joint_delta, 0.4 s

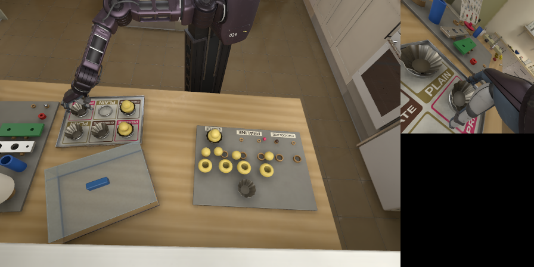R joints 75 112 -111 70 -115 50 -92, 91 -746 30, 0 0 -100, -34 -94 0, 80, tips 13 -7 104, 20 86 105, 5 86 105, -8 34 53, -18 34 47. Torso joints 648. Base. Camera 754 -566 770, -40 28 -87, 46 89 7

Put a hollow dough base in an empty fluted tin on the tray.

R471582674606504572351501t500499500i500500500m500501500r500500502l501499502 T499 B500500500
